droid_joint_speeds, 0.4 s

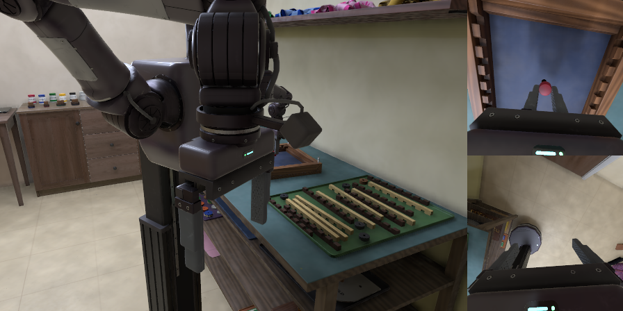R joints -13 138 20 105 -76 44 125, 433 -359 389, 0 0 -100, 0 -100 0, 110. L joints 86 132 -124 51 -62 24 73, -153 730 78, 0 0 -100, 86 -52 0, 24. Torso joints 826. Base. Camera 643 -621 608, -58 74 -34, 79 62 0

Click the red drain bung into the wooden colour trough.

[0.00, 0.00, 0.00, 0.00, 0.00, 0.00, 0.00, 0.00, 0.19, -0.02, -0.21, -0.11, 0.10, -0.01, -0.03, 1.00, 0.000, 0.000, 0.000, 0.000]
